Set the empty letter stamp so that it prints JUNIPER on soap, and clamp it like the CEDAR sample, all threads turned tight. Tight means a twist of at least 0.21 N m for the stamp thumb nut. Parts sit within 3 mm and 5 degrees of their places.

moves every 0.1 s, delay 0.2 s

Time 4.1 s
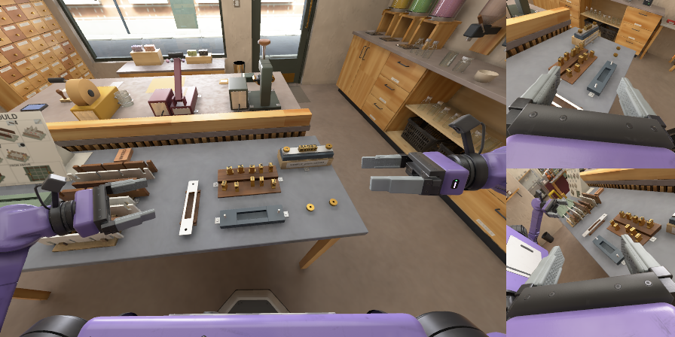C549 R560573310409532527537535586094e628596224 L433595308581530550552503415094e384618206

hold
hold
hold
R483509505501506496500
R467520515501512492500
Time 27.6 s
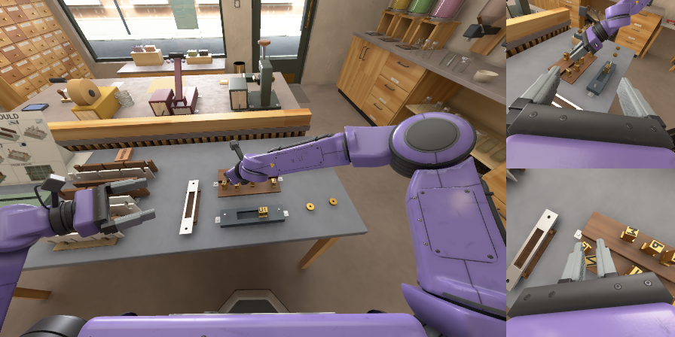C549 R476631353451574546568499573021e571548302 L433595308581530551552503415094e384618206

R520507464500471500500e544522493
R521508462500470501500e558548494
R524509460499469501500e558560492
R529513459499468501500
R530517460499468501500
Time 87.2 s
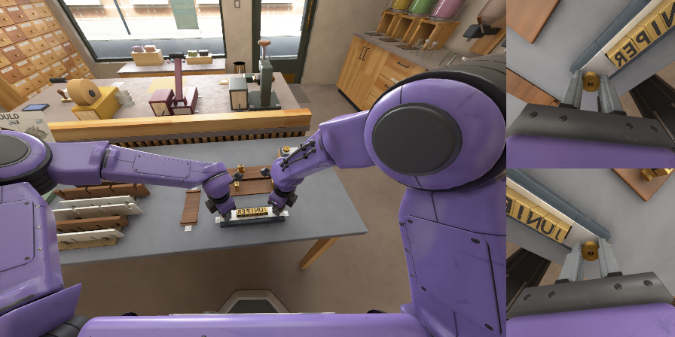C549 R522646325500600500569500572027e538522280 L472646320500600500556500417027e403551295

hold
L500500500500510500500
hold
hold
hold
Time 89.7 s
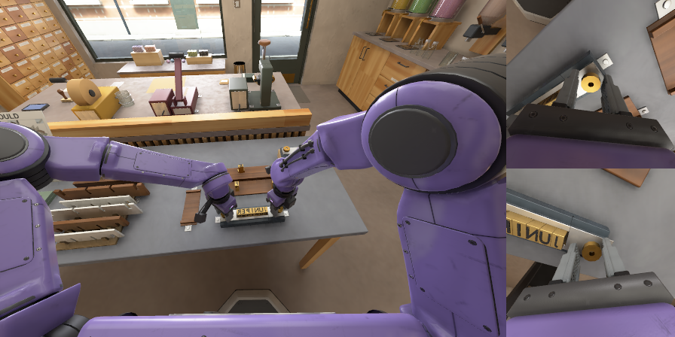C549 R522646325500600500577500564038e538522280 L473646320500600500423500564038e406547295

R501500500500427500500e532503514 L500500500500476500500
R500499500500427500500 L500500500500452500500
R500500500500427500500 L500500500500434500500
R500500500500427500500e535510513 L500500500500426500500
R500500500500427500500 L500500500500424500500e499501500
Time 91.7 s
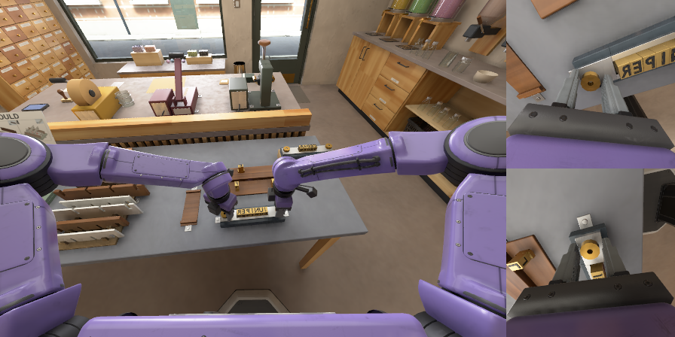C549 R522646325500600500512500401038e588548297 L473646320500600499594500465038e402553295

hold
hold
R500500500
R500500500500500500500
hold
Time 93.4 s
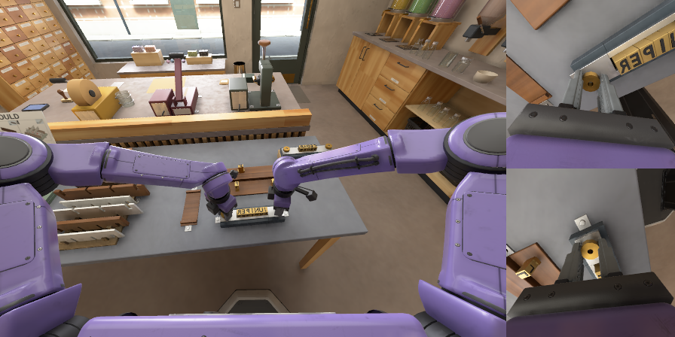C549 R522646325500600500476500403027e586545296 L473646320500600499573500431027e402552295

R500500499500572499500e475477494 L500500500500576500500
R500500499500572500500 L500500500500576499500
R500500498500571500500 L500500500500576499500
R499500498500571500500e468478490 L500500500500576499500
R499500498500571500500 L500500500500576499500
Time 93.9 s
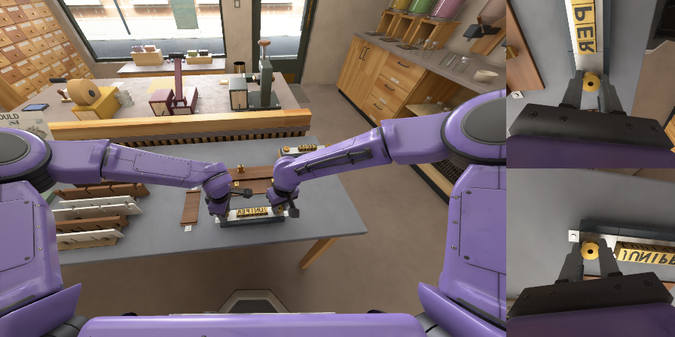C549 R522646325500600500404500471027e576535294 L472646320500600500473500404027e404550295

R499500498500571500500 L500500499500576500500
R498500498500571500500e465484489 L500500499500576500500
R498500498500572500500 L500500499500576499500
R498500498500572500500 L500500499500576499500
R497500499500571500500e466491488 L500500499500576499500
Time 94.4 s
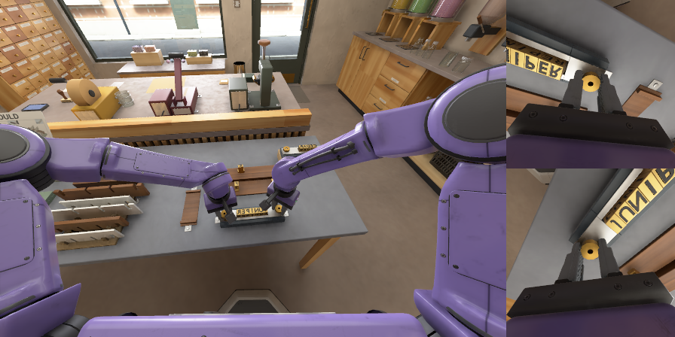C549 R523646325500600500425500566027e562527289 L472646320500600500402500480027e405549295

R497500499500571500500 L500500499500563500500
R497500499500571500500 L500500499500540500500
R497500500500559500500
R497500500500537500500
R497500500500517500511 L500500499500501500511
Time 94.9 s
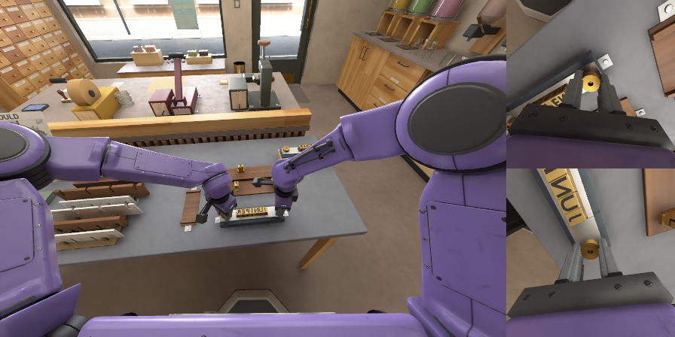C549 R523646325500600500518500598027e548523284 L472646320500600500422500562027e405548295

hold
hold
hold
R500500499500486500500 L500499500500487500500
R500500499500463500500e519502507 L500499500500464500500
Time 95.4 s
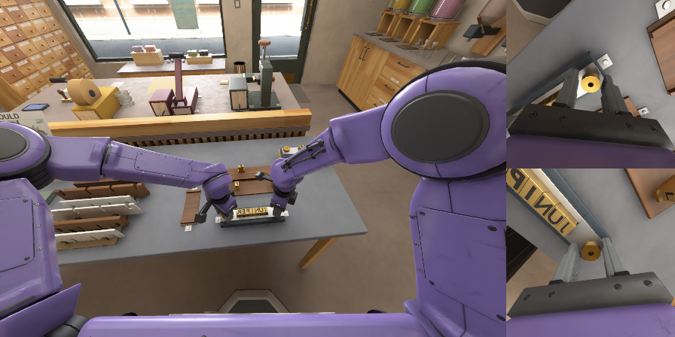C549 R522646325500600500540500591038e544522282 L473647320500600500423500564038e406547295

R500500500500442500500 L500500500500442500500
R500500500500430500500 L500500500500429500500e499501500
R501500501500425500500 L500500500500425500500
R500500500500424500500e538511514 L500500500500424499500
R500500500500424500500 L500500500500424499500
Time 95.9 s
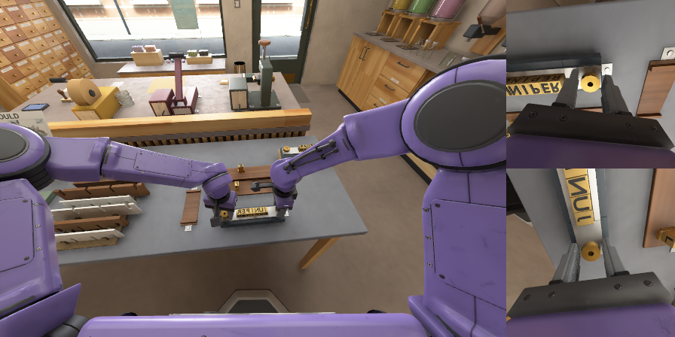C549 R522646325501600500478500598038e551523285 L473646320500600500400500506038e405548295

R500500500500425500500 L500500500500424500500
R500500500499425500500e538518513 L500500500500424500500
R500500500499425500500 L500500500500424500500
R500500500499425500500 L500500500500424500500
R500500501500425500500e534524510 L500500500500424500500
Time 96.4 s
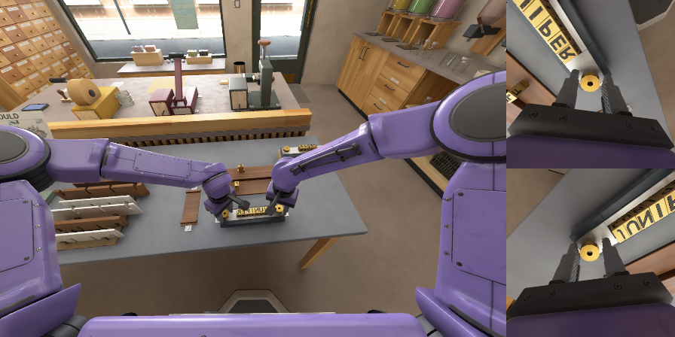C549 R522646325501600500403501525038e566529291 L473646320500600500449500414038e404549295

R500500500500425500500 L500500500500424500500
R500500500500425500500 L500500500500424500500
R500500500500424500500e527527507 L500500500500424500500
R500500500500424500500 L500500500500424500500
R500500500500424500500 L500500500500424500500
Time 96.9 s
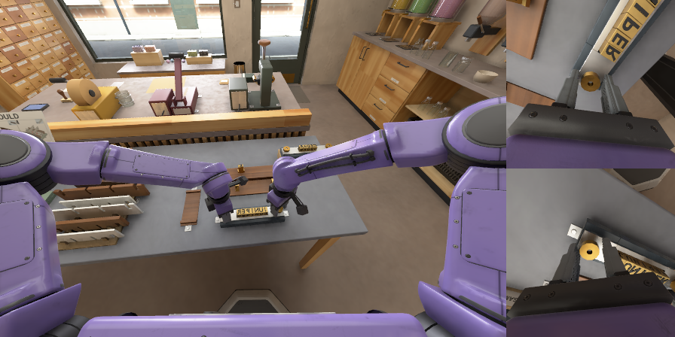C549 R522646325501600500433500426038e580538295 L472646320500600500552500415038e403551295

R501500500500425500500e520525504 L500500500500424500500e498504500
R500500500500437500500 L500500500500437500500
R500500500500461500500 L500500500500460500500
R500500500500482500500
hold
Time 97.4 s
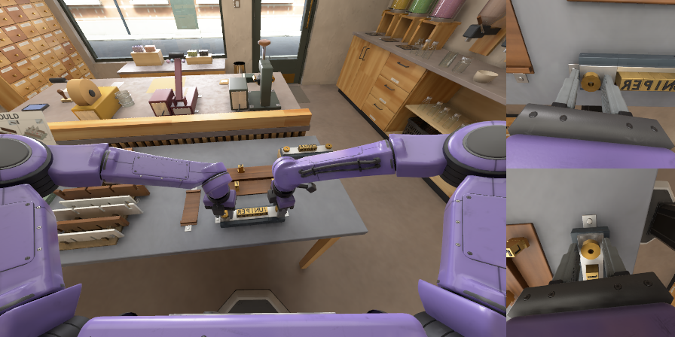C549 R522646325500600500528500404038e589549297 L472646320500600500600500501038e402553295

hold
hold
R500500500500501500484 L500500499500500500484
hold
hold
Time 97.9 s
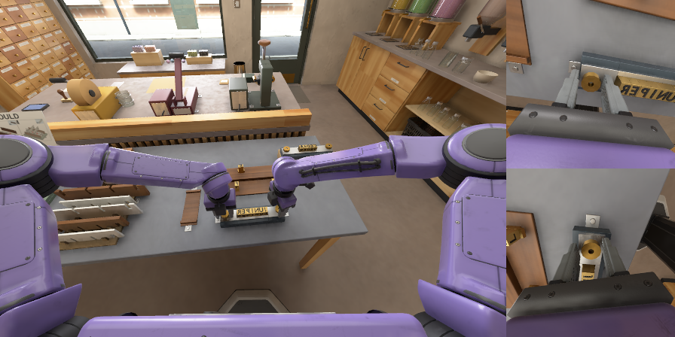C549 R522646325500600500537500407034e590550297 L472646320500600500600500510037e402554295

R500500500500500500500
R500500500500504500494 L500500500500504500494
R500500500500524500500e496494499 L500500500500525500500
R500500500500548500500 L500500500500548500500
R500500500500566500500e485480497 L500500500500566500500
R500500500500573500500 L500500500500573500500
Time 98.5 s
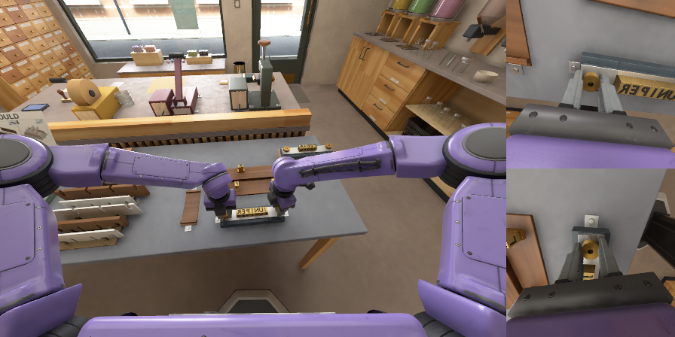C549 R522646325500600500530500405027e589550297 L473646320500600500600500503027e402554295

R500500500500575500500e480475495 L500500500500575500500
R500500499500576500500 L500500500500576500500
R500500499500576500500e475476494 L500500500500576500500
R500500499500576500500 L500500500500576500500
R499500499500576500500e470477491 L500500500500576500500
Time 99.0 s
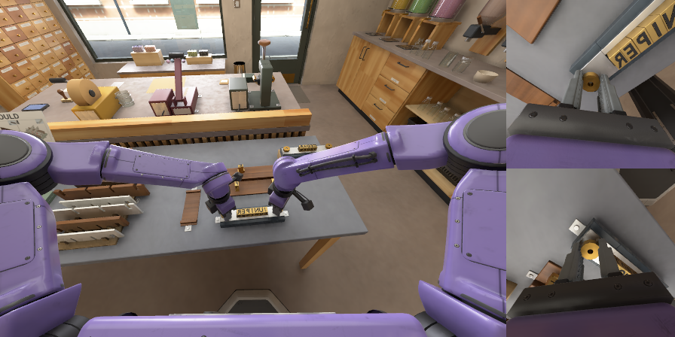C549 R522646325500600500436500423027e581540295 L473646320500600500556500417027e403551295

R499500498500576500500 L500500500500576500500
R499500498500576500500e465478489 L500500500500576500500
R499500498500576500500 L500500500500576500500
R498500498500576500500e463483488 L500500500500576500500
R498500498500576500500 L500500500500576499500
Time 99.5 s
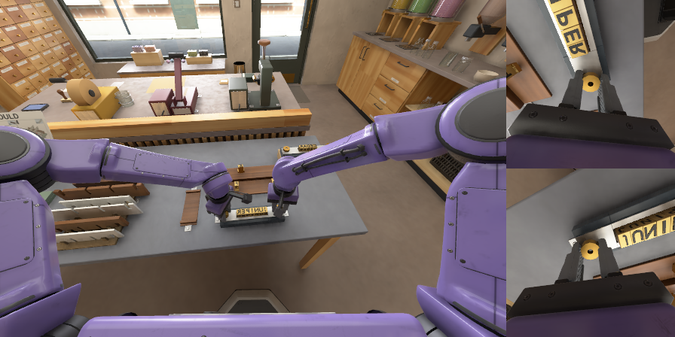C549 R522646325500600500402500521027e569530291 L472646320500600500453500412027e404549295

R498500498500576500500 L500500500500576500500
R497500499500576500500e463490487 L500500500500576500500
R497500499500576500500 L500500500500577500500
R497500499500572500500 L500500500500573500500
R497500500500551500500 L500500500500552500500
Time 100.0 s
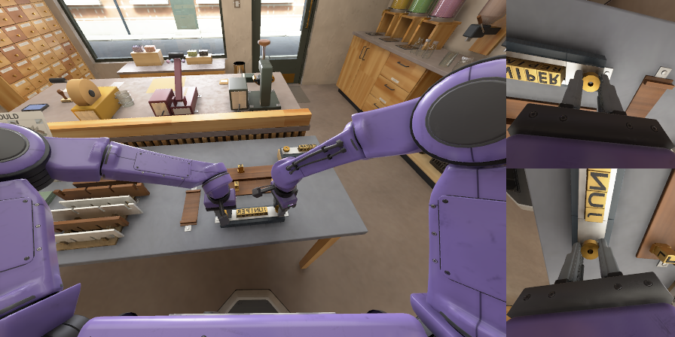C549 R523646325500600500474500597027e553524286 L472646320500600500400500501027e405548295

R497500500500528500511 L500500500500528500511
hold
hold
hold
R500500499500496500500 L500500499500496500500
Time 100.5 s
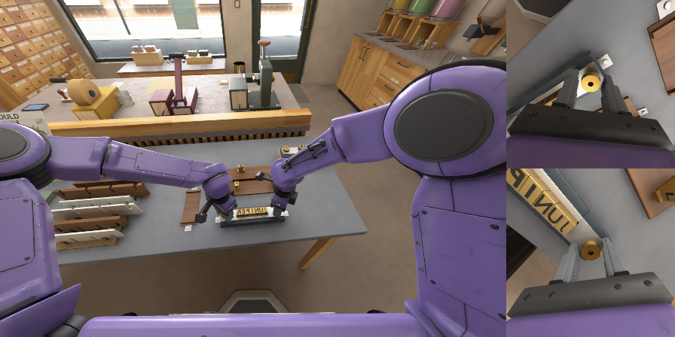C549 R522646325500600500540500592038e544522283 L473647320500600500423500564038e406547295

R500500499500475500500e513501506 L500500499500476500500
R500500499500452500500 L500500500500453500500
R500500500500434500500 L500500500500434500500
R501500501500427500500e535508513 L501500500500427500500
R500500500500425500500 L501500500500424500500
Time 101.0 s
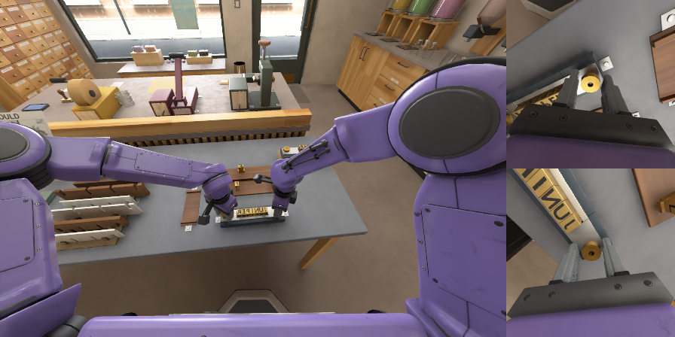C549 R522647325500600500519500598038e548523284 L473647320500600500411500546038e406548295

R500500500500425500500 L500500500500424500500
R500500500500425500500e538516514 L499500500500424500500e498501500
R500500500500424500500 L499500500500424500500
R500500500500424500500 L500500500500424500500
R501500501500424500500e536523512 L501500500500424500500
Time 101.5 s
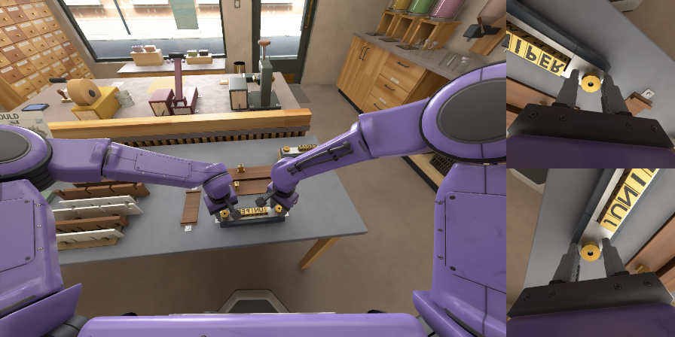C549 R522646325500600500423500564038e562527289 L473647320500600500417500444038e405549295

R500500500500425500500 L500499500500424500500
R500500500500425500500e534527510 L500499500500424500500
R500500500500425500500 L500500499500424500500
R500500500500425500500e528528507 L500500499500424500500
R500500500500425500500 L500500500500424500500
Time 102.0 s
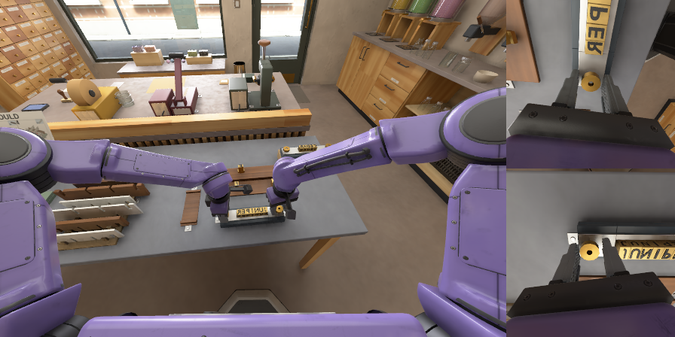C549 R522647325500600500408500461038e577536294 L473647320500600500511500401038e404550295

R500500500500424500500e521528506 L500500500500424500500
R500500500500424500500 L500500500500424500500
R500500500500428500500e517524504 L500500500500428501500
R500500500500449500500 L500500500500448501500
R500500500500472500500
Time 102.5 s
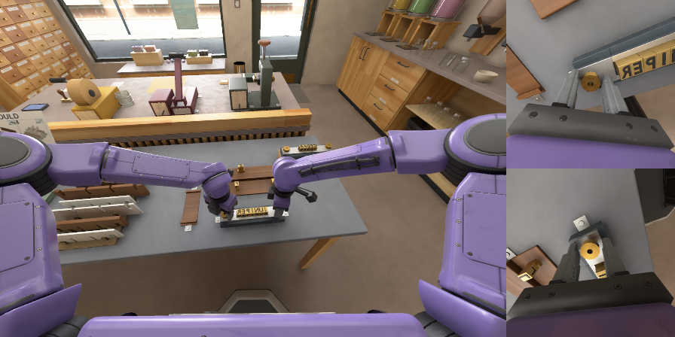C549 R522646325500600500492500400038e587547296 L473646320501600500593499464038e402553295

L500500500500490500500
hold
hold
hold
R500500500500500500484 L500500499500500500484
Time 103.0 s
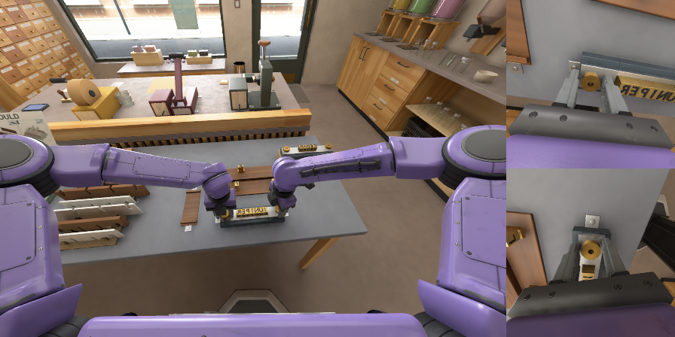C549 R522647325500600500537500407038e590551297 L473647320500600500600500510038e402554296

hold
hold
L500500500
R500500500500513500494 L500500500500513500500
R500500500500537500500e492490499 L500500500500537500494
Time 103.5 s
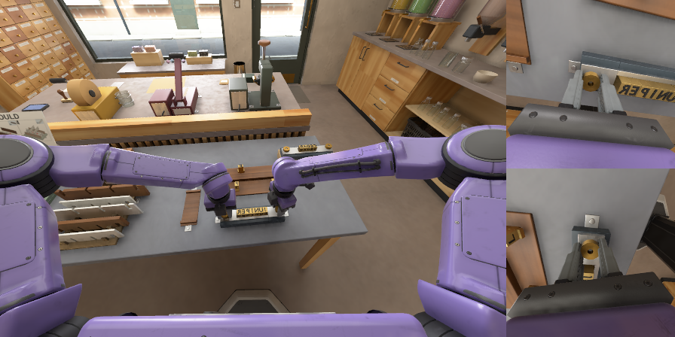C549 R522647325500600500537500407027e590551297 L472647320500600500600500510027e402554296

R500500500500558500500 L500500500500558500500
R500500500500571500500e483478497 L500500500500571500500
R500500500500574500500 L500500500500575500500
R500500500500576499500e479475495 L500500500500576499500
R500500499500576500500 L500500500500576499500
